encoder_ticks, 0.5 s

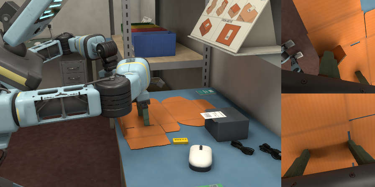R joints 127 9 -90 78 -94 89 -109, 580 -1 16, 10 0 -99, -5 -100 0, 89. L joints 138 48 -96 112 -86 81 -63, 518 197 55, 14 -10 -98, 79 -59 18, 0. Torso joints 271. Base. Camera 291 -1000 474, 26 91 -32, 96 -28 -3
3493,2154,1028,2934,976,3060,811,89,3616,2597,952,3324,1070,2966,1330,0,271,0,0,2048

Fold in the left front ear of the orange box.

3486,2156,1026,2936,973,3051,812,89,3604,2523,968,3338,1044,2961,1220,0,271,0,0,2048
